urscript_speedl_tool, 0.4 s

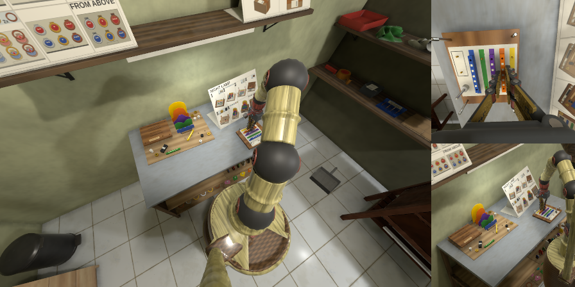R 255 823 651, 0 100 0, -49 0 87, 9. Base. Camera 869, 0 85 53, 100 0 0

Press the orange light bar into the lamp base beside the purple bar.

speedl(in_tool([0.003, -0.003, 0.030, 0.00, 0.00, 0.00]), a=5)
rq_move(255)
set_base([0.000, 0.000, 0.000])
